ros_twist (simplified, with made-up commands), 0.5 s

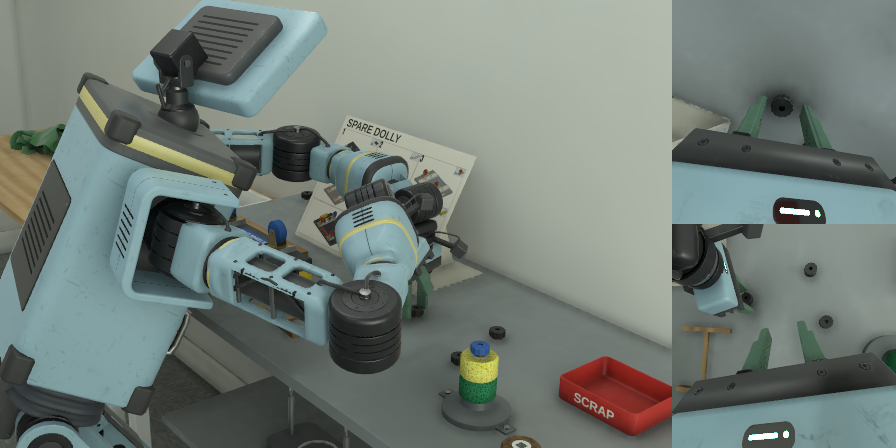R 467 -217 132, 52 24 -82, 42 -91 0, 38. L 531 -87 19, 0 0 -100, -86 -51 0, 48. Base. Camera -228 -1584 809, 35 87 -35, 93 -37 0

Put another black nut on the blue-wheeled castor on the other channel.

right_twist: {linear: {x: 0.000, y: 0.000, z: 0.000}, angular: {x: 0.00, y: 0.00, z: 0.00}}
right_gripper: {position: 0.038}
left_twist: {linear: {x: 0.000, y: 0.000, z: -0.001}, angular: {x: 0.00, y: 0.00, z: 0.00}}
left_gripper: {position: 0.000}
cmd_vel: {linear: {x: 0.000, y: 0.000}, angular: {z: 0.000}}
